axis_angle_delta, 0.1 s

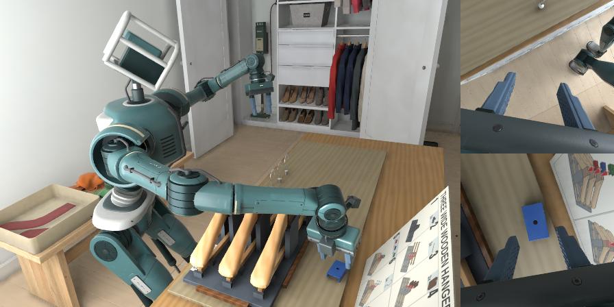R 623 -343 74, 16 29 -94, 88 -48 0, 53. L 402 386 233, 13 -22 -97, -87 -50 0, 58. Base. Camera 493 -1076 678, -15 91 -40, 99 14 -6

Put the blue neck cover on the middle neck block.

right position: 0.2 0.4 -1.1; rotation: 0.81 -0.02 -0.59 0.4
left position: 0.0 0.0 0.0
base: 0.0 0.0 0.0
